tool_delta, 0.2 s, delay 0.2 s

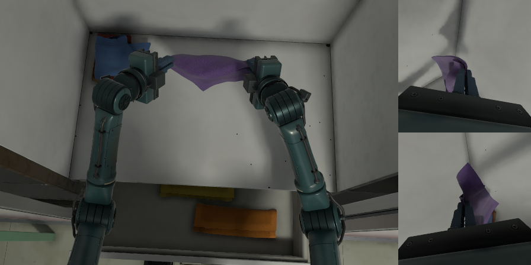R 138 859 410, -19 64 74, -3 75 -66, 4. L -67 855 417, 49 58 65, 3 -76 65, 4. Base. Camera 1916, 1 96 27, 100 -1 0

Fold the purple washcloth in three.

R500500499500500500516 L498503498500500500498 B500500500
